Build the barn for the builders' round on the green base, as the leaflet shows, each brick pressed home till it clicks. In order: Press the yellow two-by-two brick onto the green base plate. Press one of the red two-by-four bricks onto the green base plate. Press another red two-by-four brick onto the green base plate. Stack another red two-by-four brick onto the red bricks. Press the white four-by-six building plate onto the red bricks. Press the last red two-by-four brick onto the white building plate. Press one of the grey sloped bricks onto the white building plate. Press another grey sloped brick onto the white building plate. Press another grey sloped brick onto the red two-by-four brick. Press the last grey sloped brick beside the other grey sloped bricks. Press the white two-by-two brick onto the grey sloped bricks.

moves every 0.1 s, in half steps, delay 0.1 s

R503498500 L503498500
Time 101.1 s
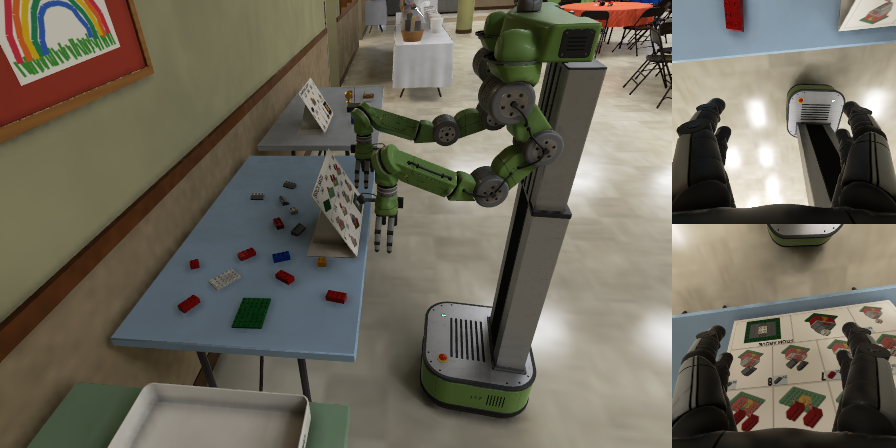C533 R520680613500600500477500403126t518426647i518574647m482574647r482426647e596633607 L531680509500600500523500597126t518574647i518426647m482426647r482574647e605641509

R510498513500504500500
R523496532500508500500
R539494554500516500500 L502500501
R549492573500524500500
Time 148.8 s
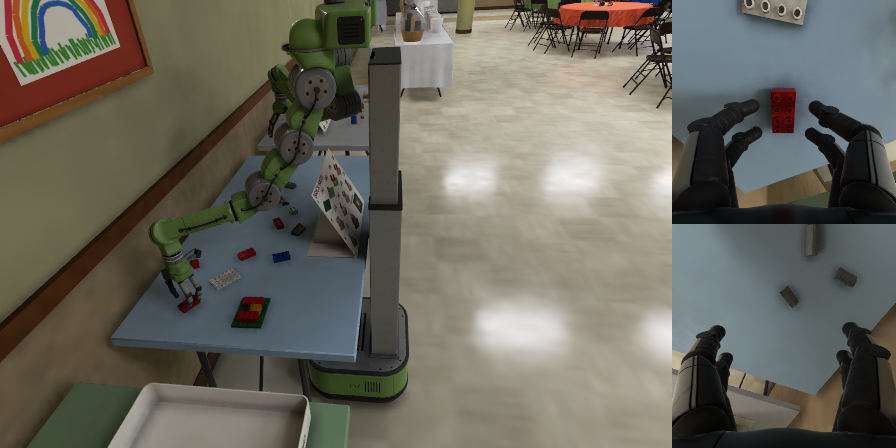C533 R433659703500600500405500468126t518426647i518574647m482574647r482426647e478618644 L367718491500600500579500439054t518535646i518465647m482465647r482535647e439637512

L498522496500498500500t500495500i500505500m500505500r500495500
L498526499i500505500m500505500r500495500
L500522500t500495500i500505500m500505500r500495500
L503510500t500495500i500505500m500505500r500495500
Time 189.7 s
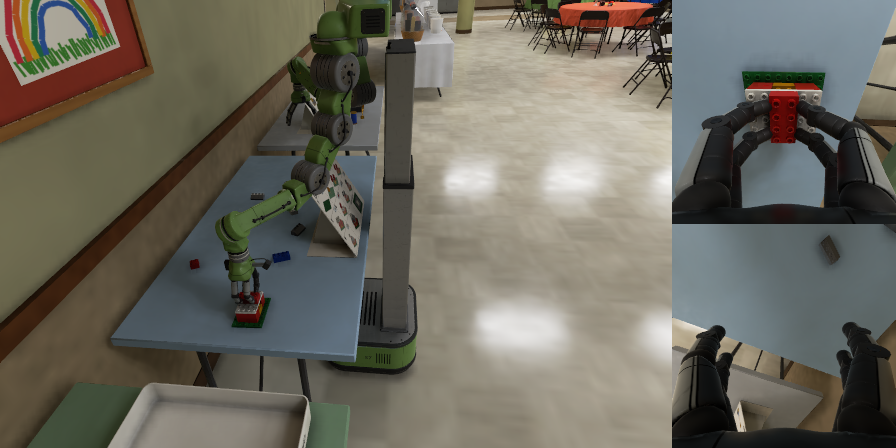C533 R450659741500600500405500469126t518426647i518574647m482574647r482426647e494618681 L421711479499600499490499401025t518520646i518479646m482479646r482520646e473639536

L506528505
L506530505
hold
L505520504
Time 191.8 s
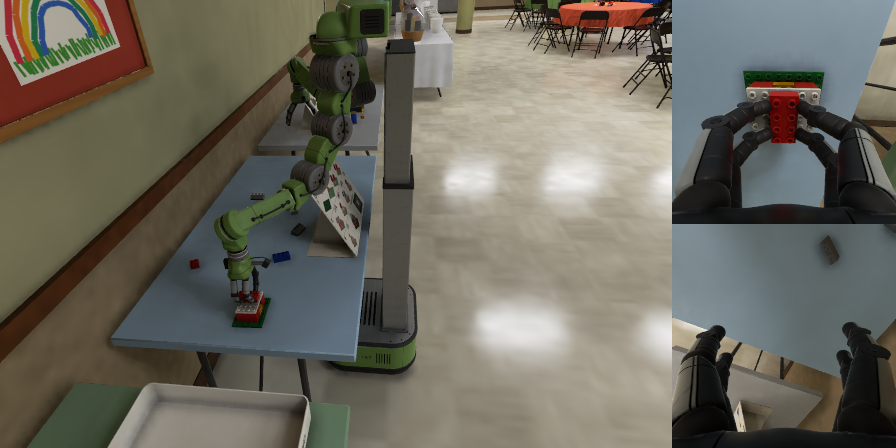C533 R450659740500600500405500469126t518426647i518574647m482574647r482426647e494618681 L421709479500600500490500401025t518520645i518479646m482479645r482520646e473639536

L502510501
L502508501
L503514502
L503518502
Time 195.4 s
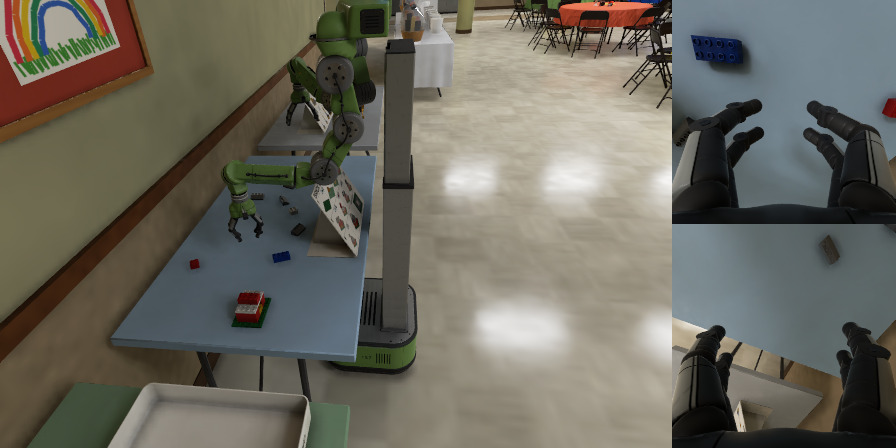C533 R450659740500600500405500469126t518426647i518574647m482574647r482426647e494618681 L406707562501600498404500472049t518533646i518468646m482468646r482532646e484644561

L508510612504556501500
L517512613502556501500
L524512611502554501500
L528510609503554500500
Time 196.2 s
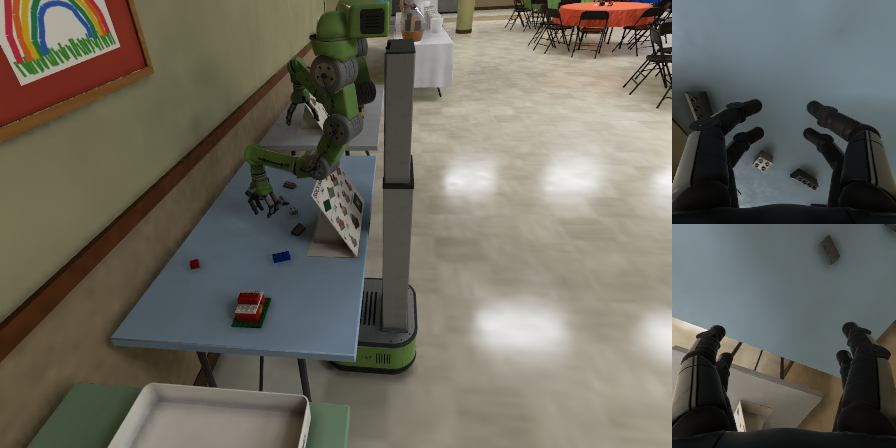C533 R450659741500600500405500469126t518426647i518574647m482574647r482426647e494618681 L415711611500600499415501552049t518533646i518468646m482468646r482533646e482643570

L533510609503546500500
L533510609503544500500
L535510607503542500500
L531510599503538500500
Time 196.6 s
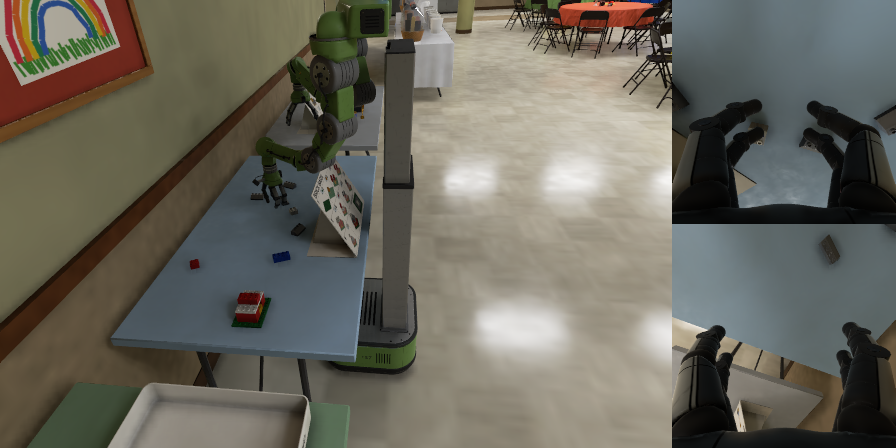C533 R450659741500600500405500469126t518426647i518574647m482574647r482426647e494618681 L423714635500600499438501579049t518533646i518467646m482468646r482533646e478642580

L527508591503532500500
L523508577503524500500
L520510562503518500500
L515512542503514500500
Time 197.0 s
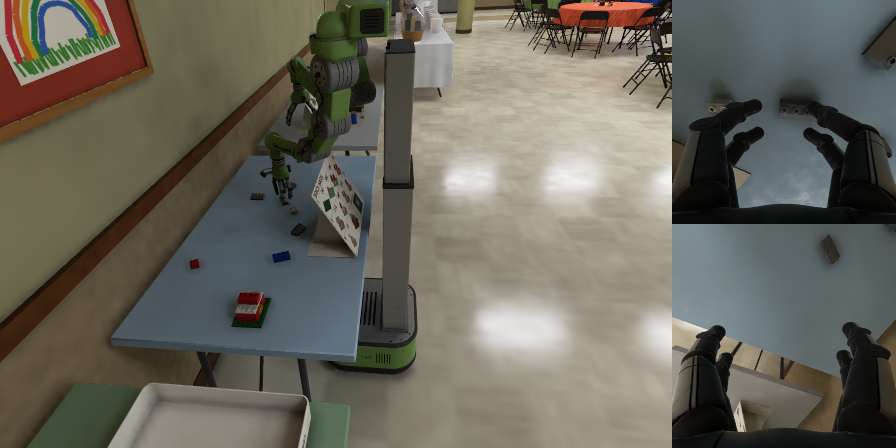C533 R450659741500600500405500469126t518426647i518574647m482574647r482426647e494618681 L429716654500600499457501590049t518533646i518467646m482468646r482533646e474638592

L510512529503510500500
L504508514
hold
hold
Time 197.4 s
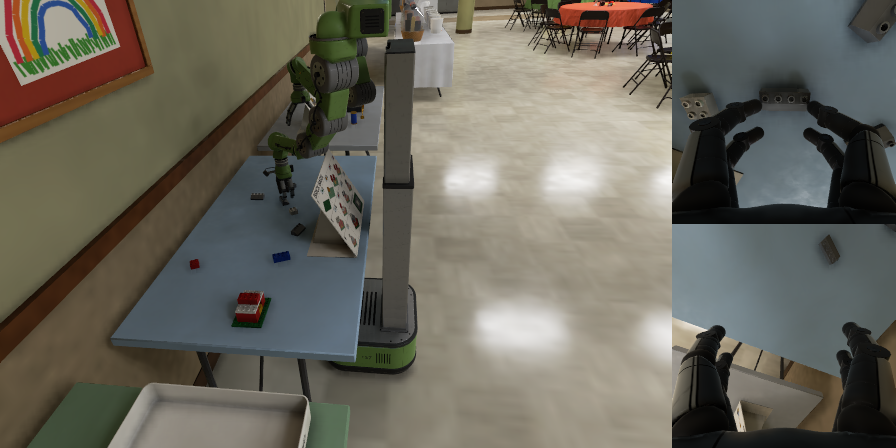C533 R450659741500600500405500469126t518426647i518574647m482574647r482426647e494618681 L430719660500600499463501593049t518533646i518467646m482468646r482533646e472636598

hold
hold
hold
L501498496
hold
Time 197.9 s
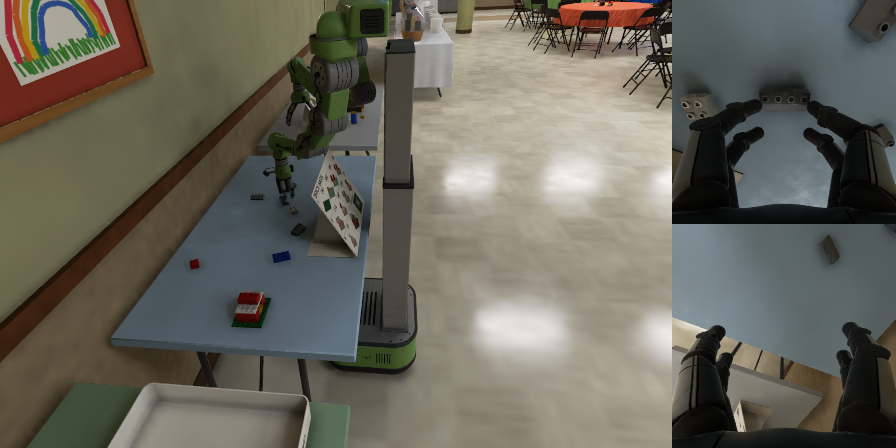C533 R450659741500600500405500469126t518426647i518574647m482574647r482426647e494618681 L430719660500600500462500593049t518533646i518467646m482468646r482533646e472636598

hold
hold
Lt500516501i500486501m500506502r500493502
Lr500494502
Li500486500m500506502r500494502
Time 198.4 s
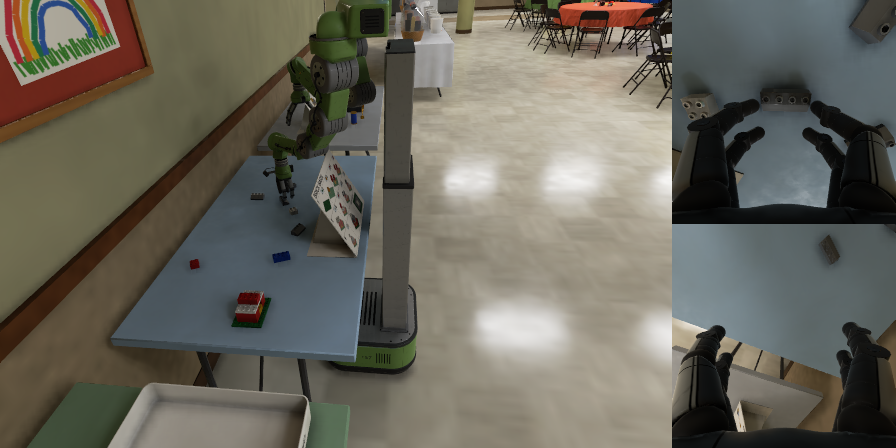C533 R450659741500600500405500469126t518426647i518574647m482574647r482426647e494618681 L430719659500600500462500593065t518542647i518461647m482470647r482530648e472636598

Lm500507501r500492500
Lm500508501r500491500
Lt500501500m500509500r500491500
Lm500510499r500491499
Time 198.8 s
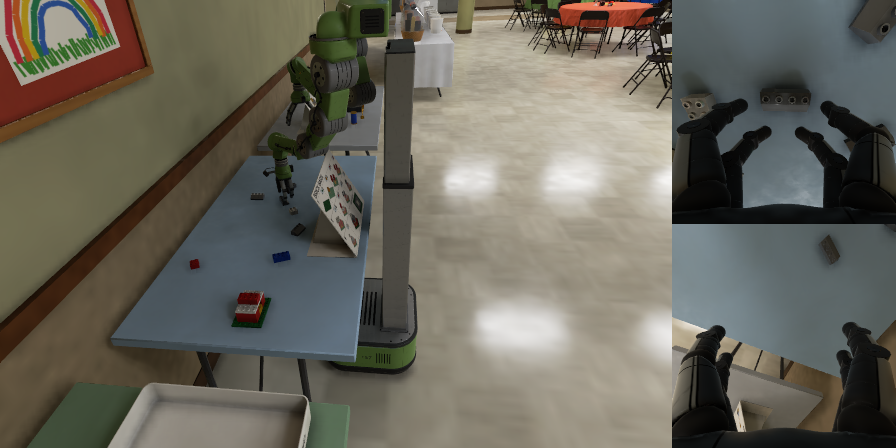C533 R450659741500600500405500469126t518426647i518574647m482574647r482426647e494618681 L430719659500600500462500593081t518548647i518451647m482478649r482521648e472636598

Lm500510498r500490498
Lm500509498r500491498
hold
hold
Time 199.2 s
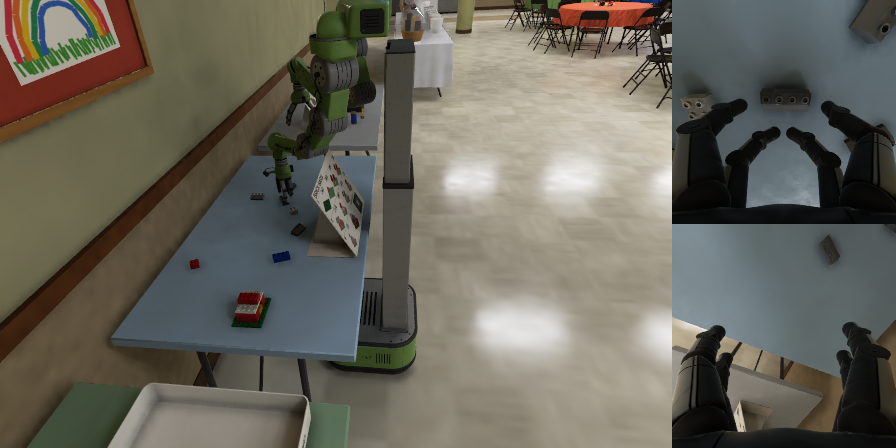C533 R450659741500600500405500469126t518426647i518574647m482574647r482426647e494618681 L430719659500600500462500593082t518549647i518451647m482490647r482510647e472636598

hold
L506502502m500501500
L511508506
L509516505
L503522500
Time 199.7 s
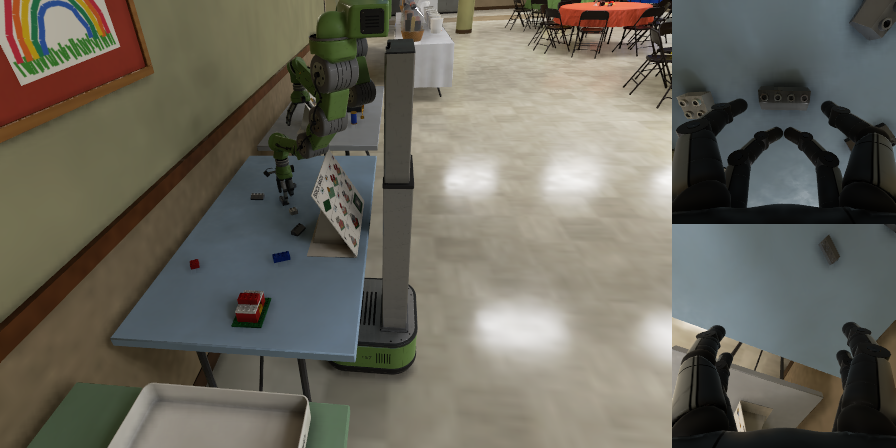C533 R450659741500600500405500469126t518426647i518574647m482574647r482426647e494618681 L431720660500600500462500593082t518549647i518451647m482492647r482508646e472636598

L501514498
hold
hold
hold
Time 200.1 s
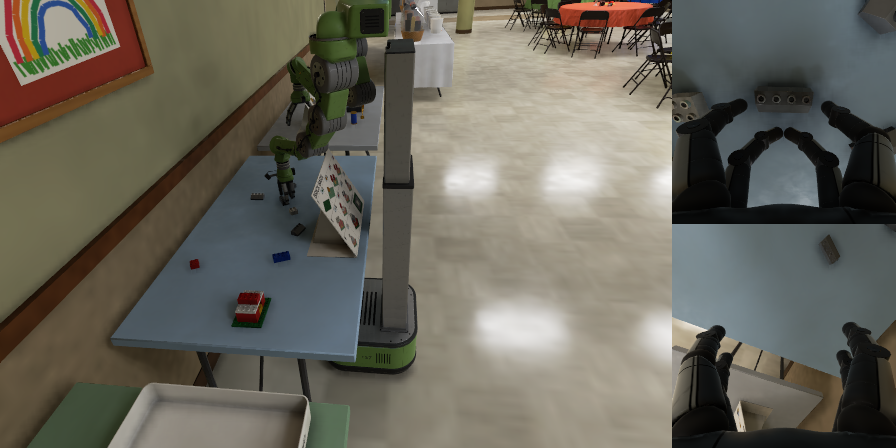C533 R450659741500600500405500469126t518426647i518574647m482574647r482426647e494618681 L431723660500600500462500593082t518549647i518451647m482492647r482508646e472635599

L500506497t500494500i500505500m500504500r500496500
L500514497
L501510498i500505500
Lt500495499i500505500
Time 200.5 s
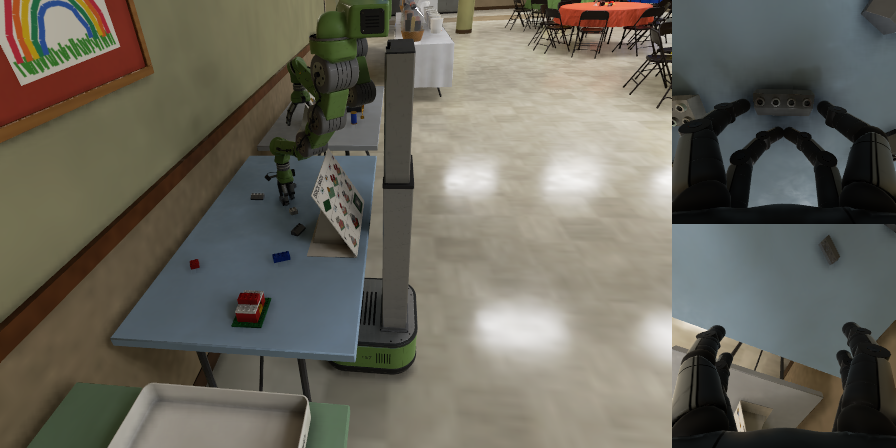C533 R450659741500600500405500469126t518426647i518574647m482574647r482426647e494618681 L431725660500600500462500593073t518544647i518455647m482493647r482507647e471635600

Lt500495500i500505500
L501498498t500495500i500505500
Lt500495500i500505500
Lt500495500i500505500
Li500506500m500508497r500493497
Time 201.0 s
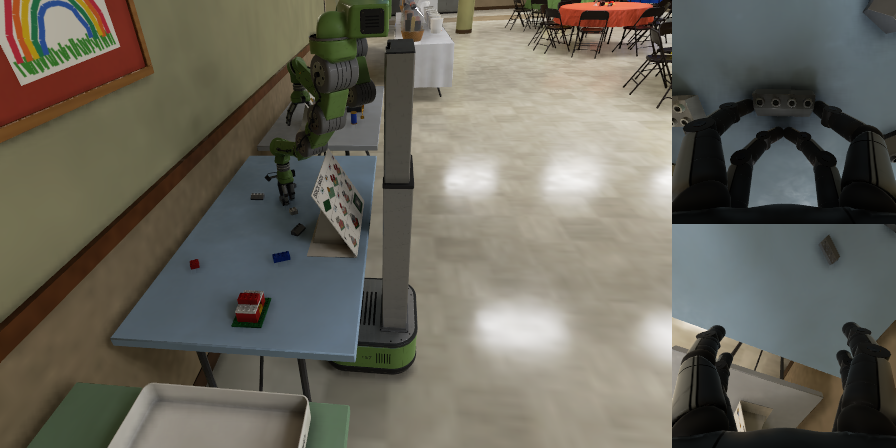C533 R450659741500600500405500469126t518426647i518574647m482574647r482426647e494618681 L431725660500600500462500593061t518538647i518460647m482493648r482507647e471635600

Lt500486497i500521496m500521489r500480489
Lt500477494i500534491m500532480r500468480
Lt500474492i500538488m500535476r500465476
L500496497t500473492i500539487m500535476r500465476
L499484494
L496470489
